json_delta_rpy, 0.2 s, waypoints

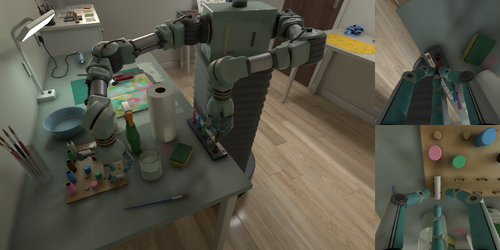R 477 -556 51, 0 0 -100, -95 31 0, 35, tips 0 -26 146, 22 13 146, -22 12 146. L 418 -181 131, 2 1 -100, 31 -95 0, 9, tips 0 11 146, 11 -7 147, -11 -7 146. Base. Camera 970 -395 648, -75 14 -64, 18 98 0

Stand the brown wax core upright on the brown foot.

{"right": {"position": {"x": 0.5, "y": 0.1, "z": 0.3}, "rotation": {"roll": 0.4, "pitch": 0.1, "yaw": 0.7}, "grip": 0.24, "thumb": {"thumb_x": 0.0, "thumb_y": 0.8, "thumb_z": -0.8}, "index": {"index_x": -0.6, "index_y": -0.6, "index_z": 0.5}, "middle": {"middle_x": 0.4, "middle_y": 0.0, "middle_z": -0.7}}, "left": {"position": {"x": -8.9, "y": 2.0, "z": -33.0}, "rotation": {"roll": -1.6, "pitch": -10.3, "yaw": 0.6}, "grip": 0.00, "thumb": {"thumb_x": 0.0, "thumb_y": -10.3, "thumb_z": -5.2}, "index": {"index_x": -12.0, "index_y": 7.0, "index_z": -8.0}, "middle": {"middle_x": 10.3, "middle_y": 5.1, "middle_z": -5.3}}, "base": {"forward": -0.4, "left": -0.1, "turn_left": 0.0}}
